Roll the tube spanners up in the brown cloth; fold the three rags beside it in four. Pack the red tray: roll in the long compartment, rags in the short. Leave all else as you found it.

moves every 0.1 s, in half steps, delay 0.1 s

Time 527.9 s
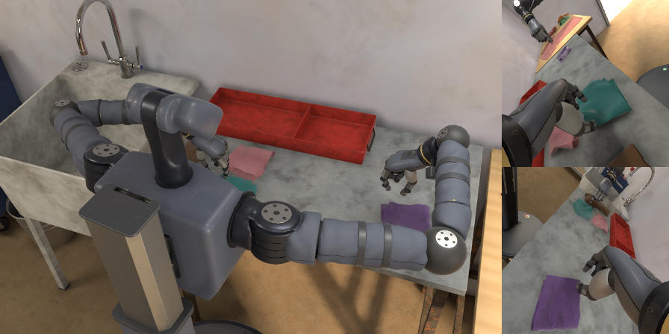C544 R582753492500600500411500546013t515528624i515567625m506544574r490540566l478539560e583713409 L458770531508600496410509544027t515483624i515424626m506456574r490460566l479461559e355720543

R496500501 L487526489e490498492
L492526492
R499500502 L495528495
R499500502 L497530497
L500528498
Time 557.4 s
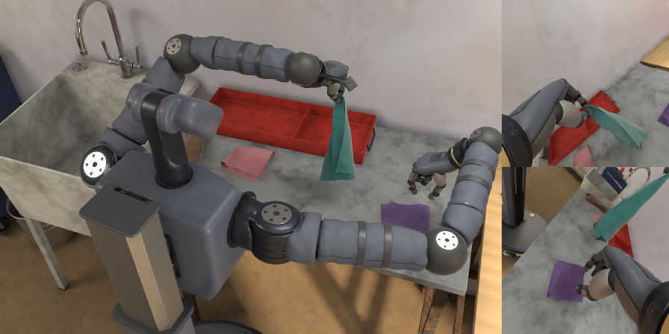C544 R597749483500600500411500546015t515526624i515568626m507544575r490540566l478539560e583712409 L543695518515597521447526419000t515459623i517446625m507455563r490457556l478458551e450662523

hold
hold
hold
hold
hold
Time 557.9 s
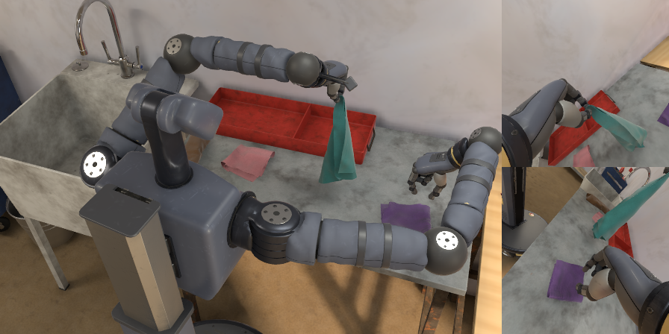C544 R597749483500600500411500546015t515526624i515568626m507544575r490540566l478539560e583712409 L543695518515597521447526419000t515459623i517446625m507455563r490457556l478458551e450662523

hold
hold
hold
hold
hold
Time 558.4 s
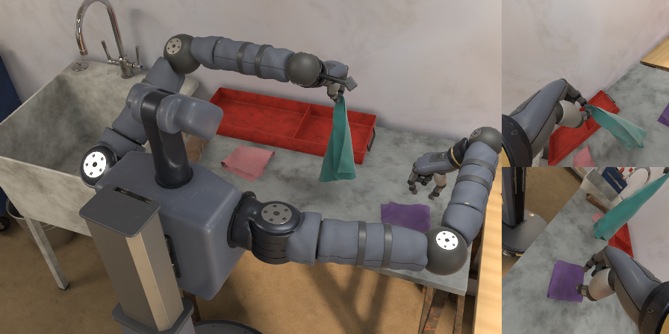C544 R597749483500600500411500546015t515526624i515568626m507544575r490540566l478539560e583712409 L543695518515597521447526419000t515459623i517446625m507455563r490457556l478458551e450662523

hold
hold
hold
hold
hold
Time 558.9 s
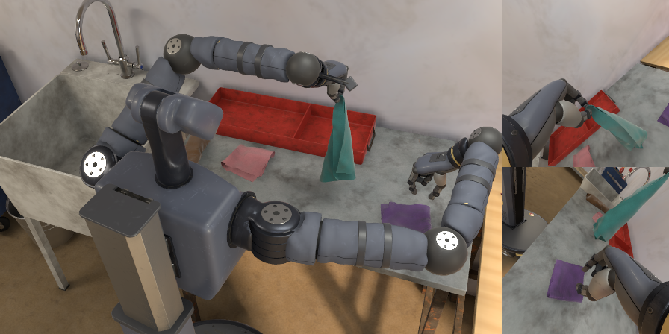C544 R597749483500600500411500546015t515526624i515568626m507544575r490540566l478539560e583712409 L543695518515597521447526419000t515459623i517446625m507455563r490457556l478458551e450662523

hold
hold
hold
L500500500502502501500
L500500500507508502500
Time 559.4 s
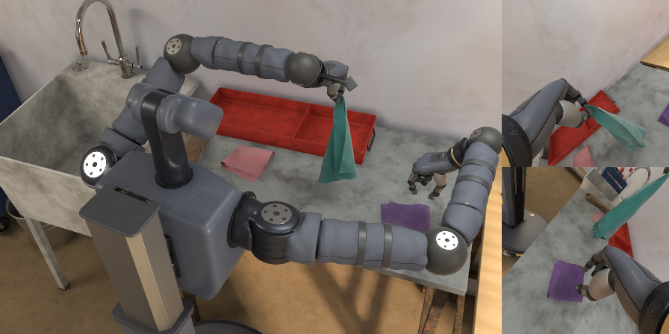C544 R597749483500600500411500546015t515526624i515568626m507544575r490540566l478539560e583712409 L543695518515597521447526419000t515459623i517446625m507455563r490457556l478458551e450662523

L500500500511514502500
L500498500513516503500
L500498500514518505500
L501498498515520503500
L501500498515520503500
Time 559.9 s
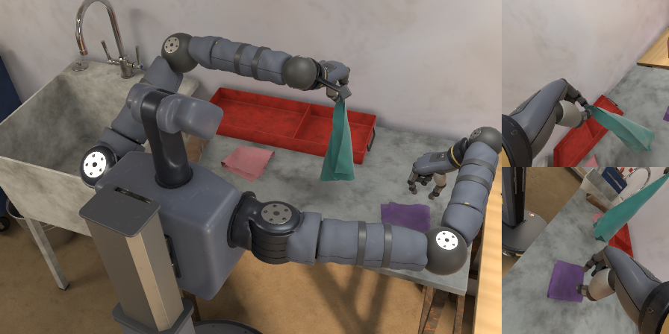C544 R597749483500600500411500546015t515526624i515568626m507544575r490540566l478539560e583712409 L544695518515594530435532432000t515459623i517446625m507455563r490457556l478458551e448662525

L501500498515522504500
L502500500515522504500
L502500500515522504500e485494508
L502500500514522505500
L501500498514522505500
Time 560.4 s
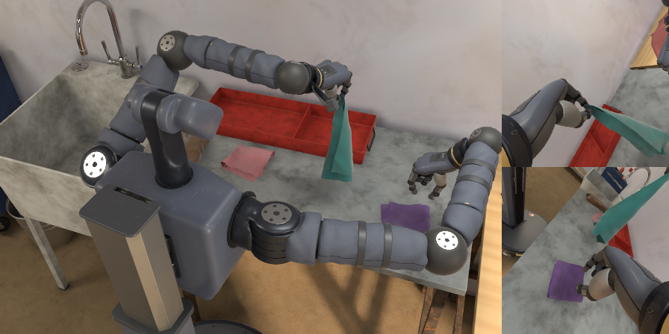C544 R597749483500600500411500546015t515526624i515568626m507544575r490540566l478539560e583712409 L545695518519589541421538452000t515459623i517446625m507455563r490457556l478458551e445661527

L502500500515524503500
L502500500515524503500
L502500500515522504500
L503500497515522504500
L503500497515522503500
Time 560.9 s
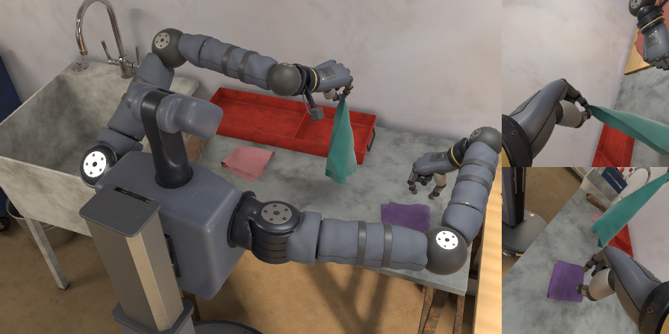C544 R597749483500600500411500546015t515526624i515568626m507544575r490540566l478539560e583712408 L546695518525584548412540476000t515459623i517446625m507455563r490457556l478458551e441662530

L503500497515520504500
L504498499515520504500
L505500497516522506500e490496502
L505500497514522509500
L505498497515520511500
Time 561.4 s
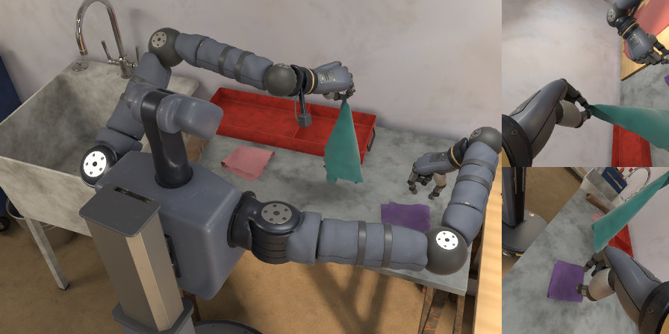C544 R597749483500600500411500546015t515526624i515568626m507544575r490540566l478539560e583712408 L547695518531578554408538499000t515459623i517446625m507455563r490457556l478458551e439662532

L506500499515520511500
L506500499517520510500
L506500499517518512500
L505500497517518512500
L507500494517518512500
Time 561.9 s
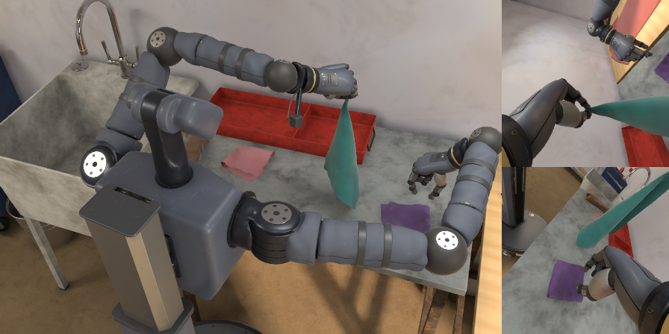C544 R597749483500600500411500546015t515526624i515568626m507544575r490540566l478539560e583712408 L549694517534572561406525524000t514459623i517446625m507455563r490457556l478458551e439662532

L507500496517518512500
L505500497517516512500
L505500497517516512500
L505500497515514513500
L505500497515514511500
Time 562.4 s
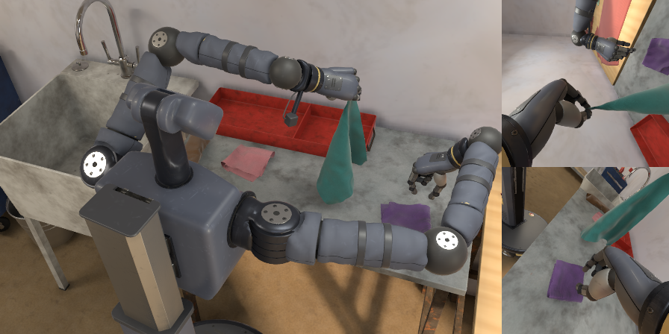C544 R597749483500600500411500546015t515526624i515568626m507544575r490540566l478539560e583712409 L551694516536566566409510540000t515459623i517446625m507455563r490457556l478458551e440661530

L503500497514512507500e502492491
L502500500509506504500
L500500498502502501500
hold
hold
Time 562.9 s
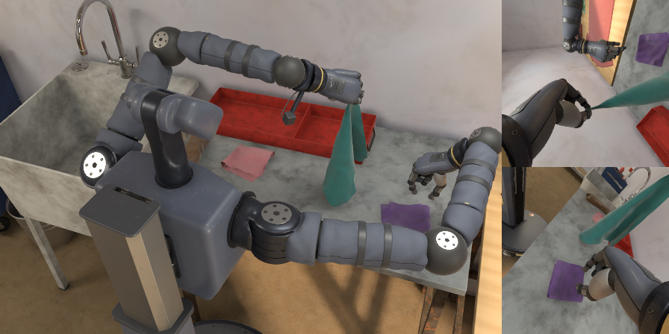C544 R597749483500600500411500546015t515526624i515568626m507544575r490540566l478539560e583712409 L552694516538561569412500548000t514459623i517446625m507455563r490457556l478458551e441660529

hold
hold
hold
hold
hold
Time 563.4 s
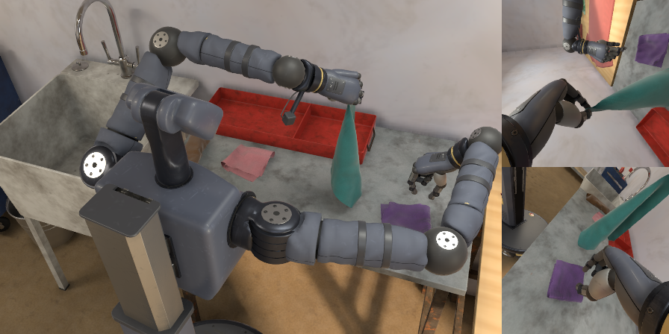C544 R597749483500600500411500546015t515526624i515568626m507544575r490540566l478539560e582712409 L552694516538561569412500548000t514459623i517446625m507455563r490457556l478458551e441660529

hold
hold
hold
hold
hold
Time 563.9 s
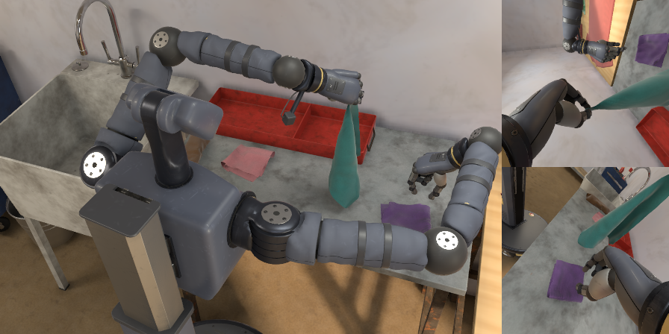C544 R597749483500600500411500546015t515526624i515568626m507544575r490540566l478539560e582712409 L552694516538561569412500548000t514459623i517446625m507455563r490457556l478458551e441660529

hold
hold
hold
hold
Le504512509
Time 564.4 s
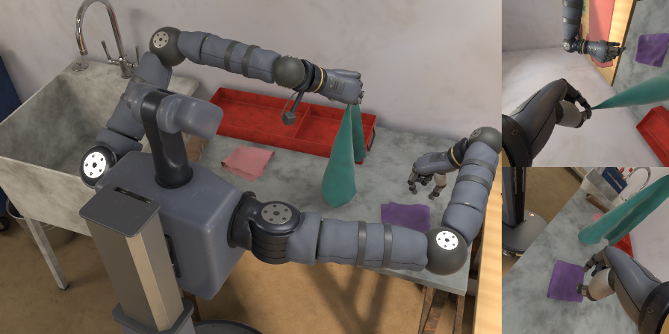C544 R597749483500600500411500546015t515526624i515568626m507544575r490540566l478539560e583712408 L552694516538561569412500548000t514459623i517446625m507455563r490457556l478458551e441660529

Le509526518
Le511532520
L508500490
L520500472
L527500460
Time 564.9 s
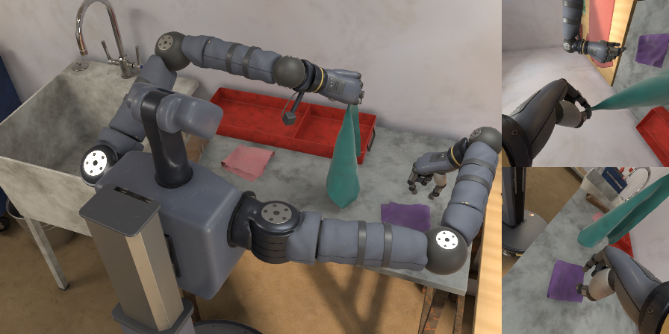C544 R597749483500600500411500546015t515526624i515568626m507544575r490540566l478539560e583712408 L553694515538561569412500548000t514459623i517446625m507455563r490457556l478458551e444665531

L529500458
L526500463
L523502466
L521504468
L520504471
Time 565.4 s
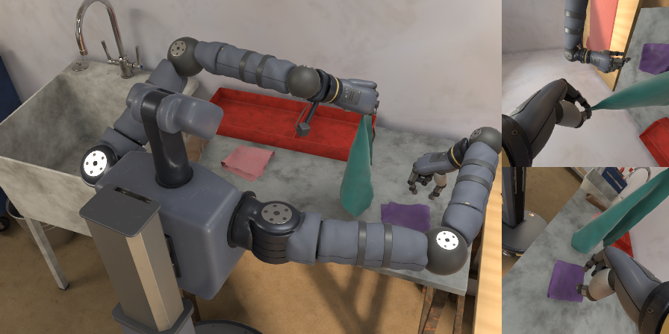C544 R597749483500600500411500546015t515526624i515568626m507544575r490540566l478539560e583712408 L561695504538561569412500548000t514459623i517446625m507455563r490457556l478458551e454665522

L515504476
L510506481
L506510490
L500516498498500500500
L494528501497500503500
